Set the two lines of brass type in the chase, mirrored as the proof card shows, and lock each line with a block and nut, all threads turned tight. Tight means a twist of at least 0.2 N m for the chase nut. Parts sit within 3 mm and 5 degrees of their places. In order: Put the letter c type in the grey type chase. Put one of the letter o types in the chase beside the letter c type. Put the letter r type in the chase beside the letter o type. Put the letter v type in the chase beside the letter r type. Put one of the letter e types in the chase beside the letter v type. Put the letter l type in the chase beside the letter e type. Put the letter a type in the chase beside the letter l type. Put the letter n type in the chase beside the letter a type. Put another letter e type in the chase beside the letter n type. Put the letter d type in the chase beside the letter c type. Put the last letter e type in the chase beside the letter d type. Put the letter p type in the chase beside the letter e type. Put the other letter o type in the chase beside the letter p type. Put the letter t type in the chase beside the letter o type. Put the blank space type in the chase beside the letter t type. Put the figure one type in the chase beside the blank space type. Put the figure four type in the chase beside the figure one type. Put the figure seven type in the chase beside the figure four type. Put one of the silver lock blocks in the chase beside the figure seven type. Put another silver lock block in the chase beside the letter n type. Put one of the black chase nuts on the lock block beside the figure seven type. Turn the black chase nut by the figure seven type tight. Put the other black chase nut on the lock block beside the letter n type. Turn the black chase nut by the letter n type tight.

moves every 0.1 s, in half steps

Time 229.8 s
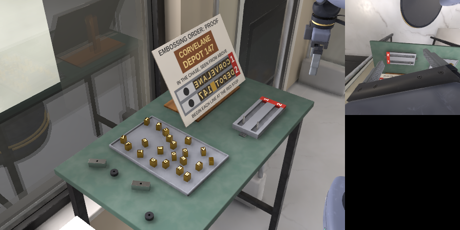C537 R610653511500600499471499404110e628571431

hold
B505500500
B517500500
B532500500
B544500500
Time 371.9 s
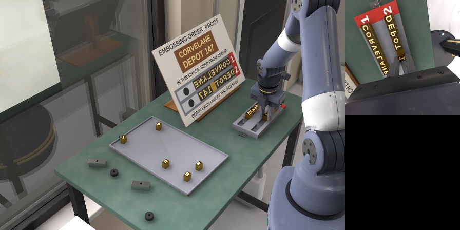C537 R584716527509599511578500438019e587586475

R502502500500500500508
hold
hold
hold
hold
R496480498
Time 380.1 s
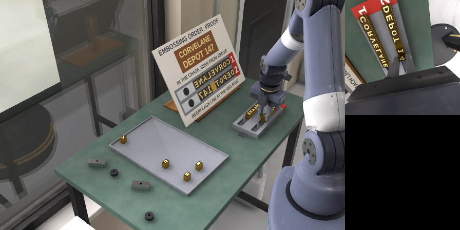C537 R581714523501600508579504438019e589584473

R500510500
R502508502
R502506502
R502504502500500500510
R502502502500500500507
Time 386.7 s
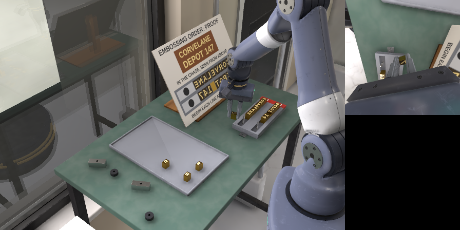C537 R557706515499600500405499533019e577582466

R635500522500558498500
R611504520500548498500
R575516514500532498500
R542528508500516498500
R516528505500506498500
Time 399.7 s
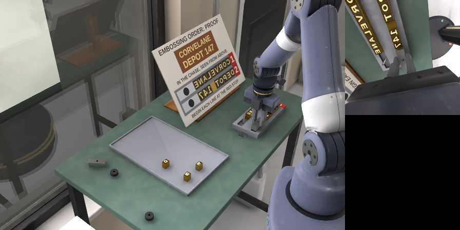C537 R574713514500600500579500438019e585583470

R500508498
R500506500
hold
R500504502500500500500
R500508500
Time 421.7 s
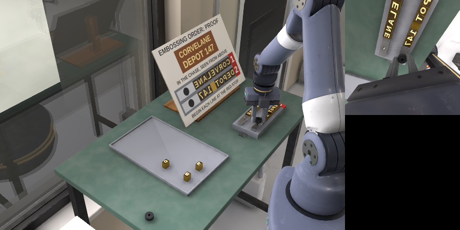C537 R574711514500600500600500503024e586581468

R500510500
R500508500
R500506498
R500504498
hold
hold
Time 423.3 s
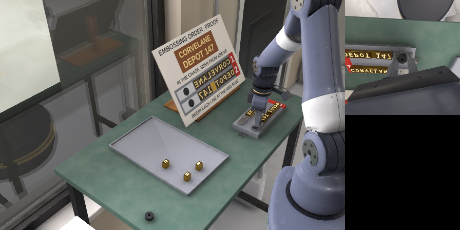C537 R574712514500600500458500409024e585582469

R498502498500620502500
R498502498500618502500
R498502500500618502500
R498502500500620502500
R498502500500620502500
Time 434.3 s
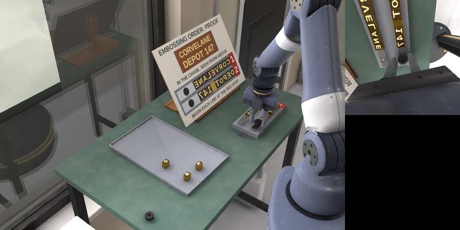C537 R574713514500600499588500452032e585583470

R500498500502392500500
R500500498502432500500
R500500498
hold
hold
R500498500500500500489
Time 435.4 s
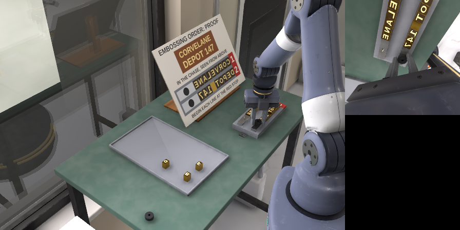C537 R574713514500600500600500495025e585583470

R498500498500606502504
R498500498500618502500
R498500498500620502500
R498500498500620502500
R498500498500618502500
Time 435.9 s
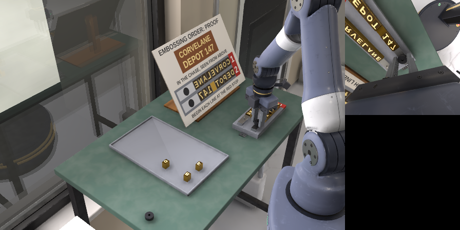C537 R574713514500600500544500410025e585583470

R498500498500618502500
R498500498500618502500
R498500498500620502500
R498500498500620502500
R498500498500618502500
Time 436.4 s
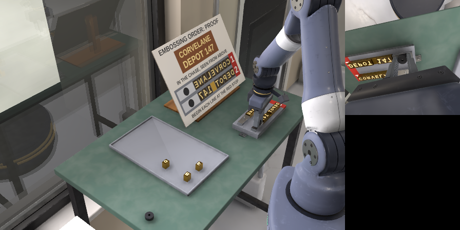C537 R574713514500600500439500421025e585583470

R498500498500618502500
R498500498500618502500
R498500498500618502500
R498500498500620502500
R498500498500618502500
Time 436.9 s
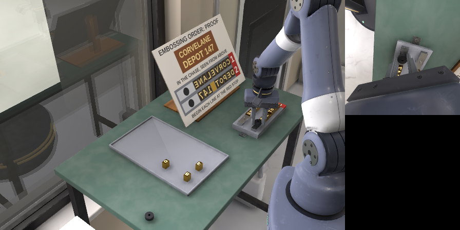C537 R574713514501600500402501521025e585583470

R498500498500618502500
R498500498500620502500
R498500498500618502500
R498500498502618502500
R498500498502620502500
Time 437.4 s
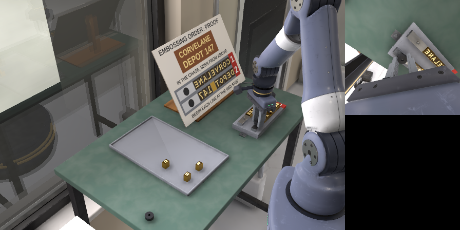C537 R574713514501600500475500597025e585583470

R498500498500620502500
R498500498500620502500
R498500498500618502500
R498500498500620502500
R498500498500592500510
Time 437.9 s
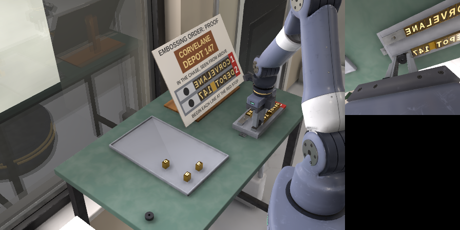C537 R574713514500600500569500573025e585583470

R498500498500544500506
hold
hold
R500500500500474500500
R500500500500426500500
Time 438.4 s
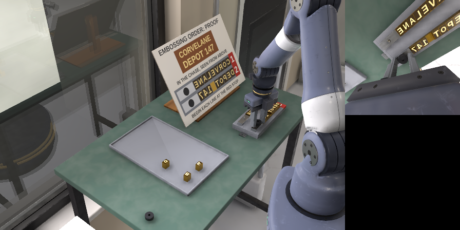C537 R574713514500600500583500555031e585583470

R500498500500394500500
R502498500500386500500
R502500500500382500500
R500500498500382500500
R500500498500382500500
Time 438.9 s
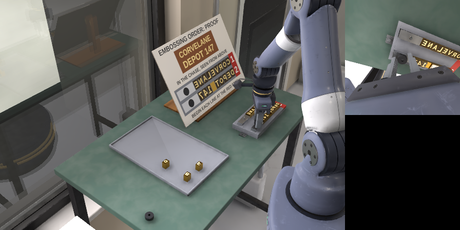C537 R574713514500600500492500600031e585583470

R500498500500384500500
R500500500500382500500
R500500498500382500500
R500500498500384498500
R500498500502384498500
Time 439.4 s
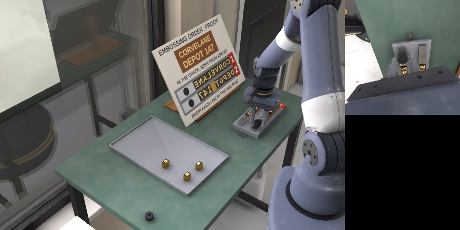C537 R574713514500600500412500547031e585583470

R500498500500382500500
R500500498500382500500
R500500500500382500500
R500500500500384500500
R500500500500382498500
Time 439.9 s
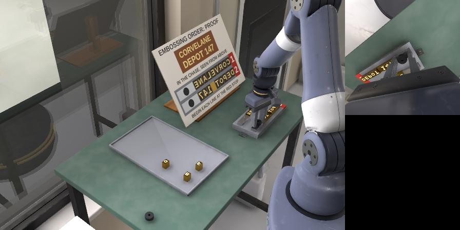C537 R574713514499600500426500432031e585583470

R500500498500382498500
R500498498500382500500
R500498500500384500500
R500500500500384500500
R500500498500382500500
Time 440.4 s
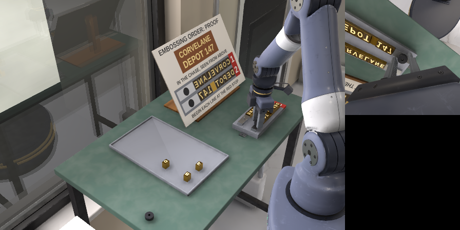C537 R574713514500600499529500404031e585583470

R500498498502384500500
R500498500502384500500
R500500500500382498500
R502500500500382498500
R500500498500410500500
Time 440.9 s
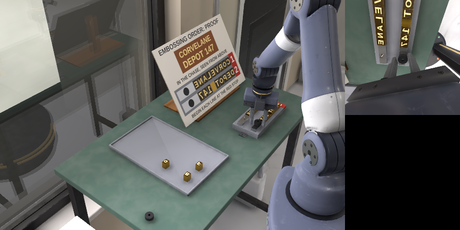C537 R574713514500600500599500484031e585583470

R500500498500456500500
hold
hold
R500498500500500500490
hold
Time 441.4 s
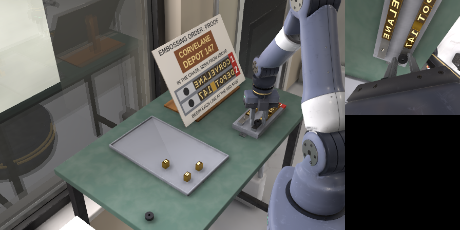C537 R574713514500600499600500503027e585583470

hold
hold
R498500500502510500500
R498500500502550502493
R498500500500594502504
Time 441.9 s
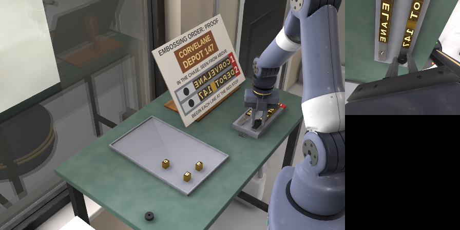C537 R574713514500600500597500477025e585583470

R498500500500614502500
R498500500500618502500
R498500500500618502500
R498500500500618502500
R500500498500618502500
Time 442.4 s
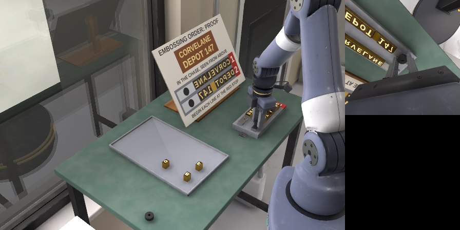C537 R574713514500600500523500403025e585583470

R500500498500618502500
R500500498500618500500
R500500498500618500500
R498500498500618502500
R498500498500616502500
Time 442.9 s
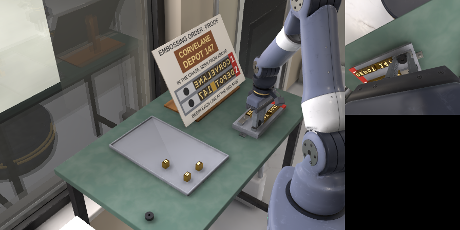C537 R574713514500600500423500437025e585583470

R498500498500618500500
R498500498500618500500
R498500498500616502500
R498500498500616502500
R498500498500618502500
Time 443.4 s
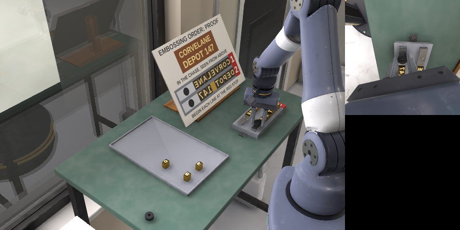C537 R574713514501600500409501542025e585583470

R498500498500618502500
R498500498500616502500
R498500498500618502500
R498500498502618502500
R498500498502618502500
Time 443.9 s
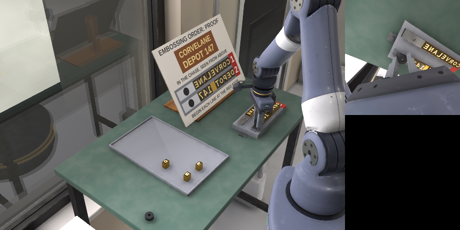C537 R574713514500600500498500600025e585583470

R498500498500618502500
R498500498500618502500
R498500498500618500500
R498500498500608500510
R498500498500566502506
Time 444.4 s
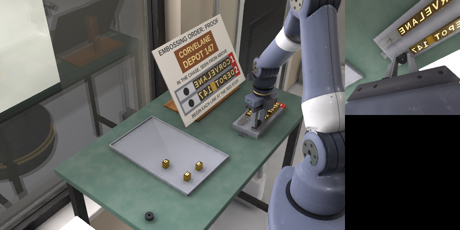C537 R574713514500600500585500552032e585583470

R498498500500524500500
R500498500500504500500
R500500500500492500500
R502500500500452500500
R500500500500410500500
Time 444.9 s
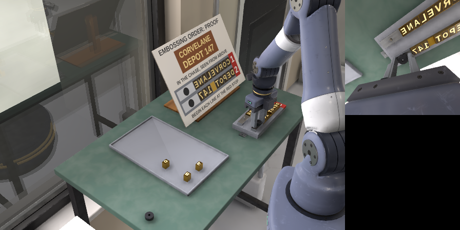C537 R574713514500600500573500568031e585583470

R500498498500392500500
R500498498500392500500
R500500500500390500500
R500500500500390500500
R500500500502388500500
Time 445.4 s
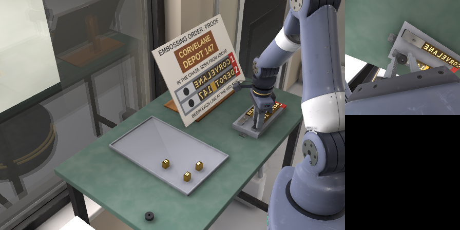C537 R574713514500600500488500599031e585583470

R500498498502390500500
R500498498500390498500
R500500500500390498500
R500500500500388500500
R500500500500388500500
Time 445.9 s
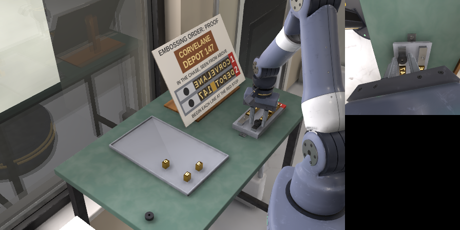C537 R574713514500600500404500528031e585583470

R500500500500390500500
R500500500500390498500
R502498498500390498500
R500498498500398500500
R500500498500436500500
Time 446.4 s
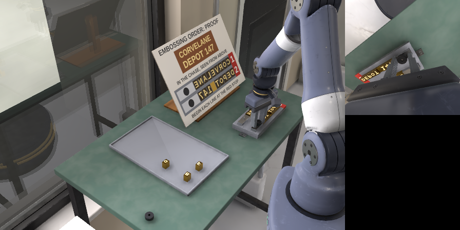C537 R574713514500600500423500436031e585583470

R500500500
hold
R500500500500500500500
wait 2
R500498498500500500490
hold
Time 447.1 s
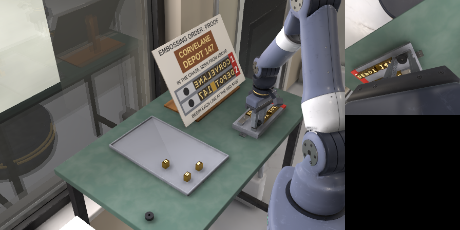C537 R574714514500600500426500433031e585583470

hold
hold
R500500498500508500500
R500500498500542500494
R500500498500578500500
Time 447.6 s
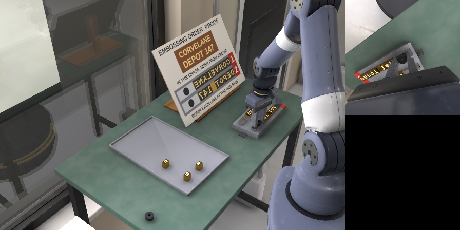C537 R574713514500600500417500444025e585583470

R500500498500596500500
R498500498500598502500
R498500498500598502500
R498500498500600502500
R498500498500600502500
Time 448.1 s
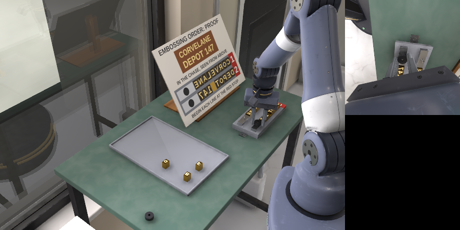C537 R574713514500600500406500533025e585583470

R498500498500598502500
R498500498500600502500
R498500498500594502500
R498500498500576502500
R498500498500556502500
